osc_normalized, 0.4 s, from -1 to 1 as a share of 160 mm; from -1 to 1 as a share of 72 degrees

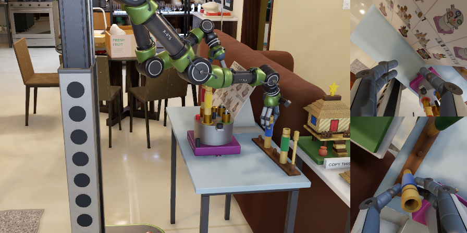R 671 26 876, -4 -4 -100, -74 -67 6, 24, tips 0 -21 144, 12 20 146, -12 20 146. L 490 359 1010, 0 1 -100, 70 -72 -1, 45, tips 0 32 146, 12 -30 147, -12 -31 147. Base. Camera 103 -1559 1501, 9 94 -34, 100 -9 1

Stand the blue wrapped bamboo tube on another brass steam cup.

[-0.024, 0.012, 0.316, 0.000, 0.000, 0.013, 0.86, 0.000, 0.000, 0.000, 0.000, 0.000, 0.000, 0.000, 0.000, 0.000, 0.000, 0.000, 0.000, 0.000, 0.000, 0.000, 0.28, 0.000, 0.000, 0.000, 0.000, 0.000, 0.000, 0.000, 0.000, 0.000, 0.000, 0.000, 0.000]
